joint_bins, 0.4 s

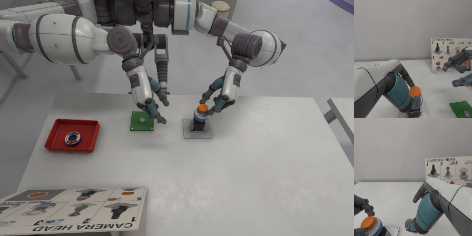R joints 141 39 -90 126 -122 67 -61, 680 83 185, 12 58 -80, 99 -16 3, 35, tips 21 20 153, 21 97 155, 8 54 93. L joints 79 71 -21 130 76 -70 68, 646 243 163, 8 -55 -83, -99 -10 -3, 16, tips 26 -32 153, 23 -82 154, 9 -56 79. Torso joints 274. Camera 1071 64 720, -56 10 -83, 6 100 8

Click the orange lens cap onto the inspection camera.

128 128 128 129 128 128 128 75 128 128 128 128 128 128 128 128 128 134 126 128 127 131 122 129 3 128 128 128 128 128 128 128 128 128 128
